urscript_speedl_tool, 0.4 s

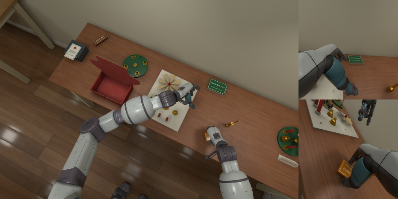R 401 1235 133, 20 98 5, -20 -1 98, 32, tips 21 21 153, 22 92 154, 9 54 91. L 288 1114 354, 64 74 -21, -32 0 -95, 72, tips 22 5 153, 21 -121 155, 8 -54 93. Base. Camera 2057, 0 96 29, 100 0 0

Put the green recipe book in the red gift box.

speedl(in_tool([-0.011, 0.000, -0.055, 0.00, 0.00, 0.00]), a=5) # right
rq_move(221) # right
set_thumb([0.000, 0.021, -0.003]) # right
set_index([0.003, -0.019, -0.005]) # right
set_middle([0.000, 0.001, -0.011]) # right
speedl(in_tool([0.000, 0.000, 0.000, 0.00, 0.00, 0.00]), a=5) # left
rq_move(100) # left
set_thumb([0.000, 0.000, 0.000]) # left
set_index([0.000, 0.000, 0.000]) # left
set_middle([0.000, 0.000, 0.000]) # left
set_base([0.000, 0.000, 0.000])
